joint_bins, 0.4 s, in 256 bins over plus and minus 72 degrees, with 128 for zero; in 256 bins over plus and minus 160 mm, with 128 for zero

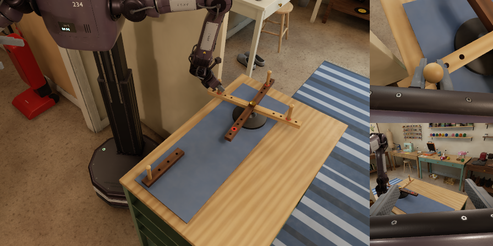R joints 44 44 -13 113 -65 36 -115, 444 -57 591, -3 100 -7, 100 3 5, 110. L joints 1 101 -98 115 -14 -49 39, -41 571 102, -26 57 -78, 87 49 6, 15. Torso joints 912. Base. Camera 1090 529 1087, -66 -8 -74, -12 99 0

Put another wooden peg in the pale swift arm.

128 128 128 128 128 128 128 255 128 136 130 132 125 137 125 76 128 128 128 128
